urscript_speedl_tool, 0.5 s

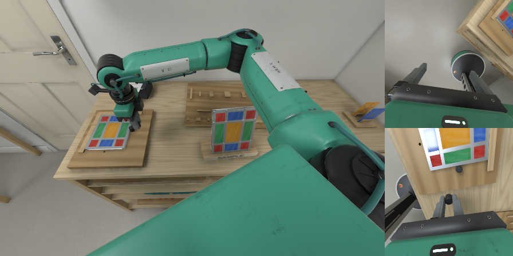R -206 422 353, 0 100 0, -3 0 100, 18. L -508 270 27, 0 100 0, 88 0 47, 110. Base. Head -28 52. Camera 544, 0 79 62, 100 0 0

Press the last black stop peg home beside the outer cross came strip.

speedl(in_tool([0.206, -0.088, 0.042, 0.01, 0.01, 0.00]), a=5) # right
rq_move(254) # right
speedl(in_tool([0.000, 0.000, 0.000, 0.00, 0.00, 0.00]), a=5) # left
rq_move(0) # left
set_base([0.000, 0.000, 0.000])
set_head([0.00, 0.00])
